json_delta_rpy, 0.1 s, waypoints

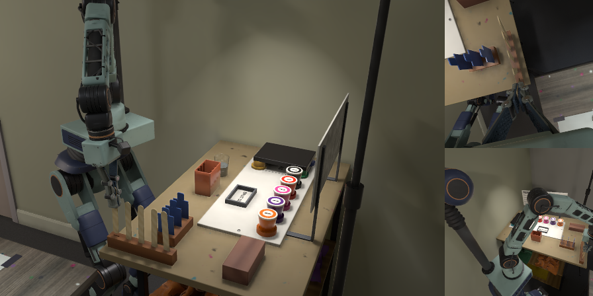R 449 -302 150, 10 3 -99, 29 -96 0, 1. Base. Camera 1317 -922 775, -57 71 -41, 77 64 2

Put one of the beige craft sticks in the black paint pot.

{"arm": {"position": {"x": 2.6, "y": 6.7, "z": 44.6}, "rotation": {"roll": 0.2, "pitch": 0.1, "yaw": -0.1}}, "base": {"forward": 0.2, "left": 0.0, "turn_left": 0.0}}
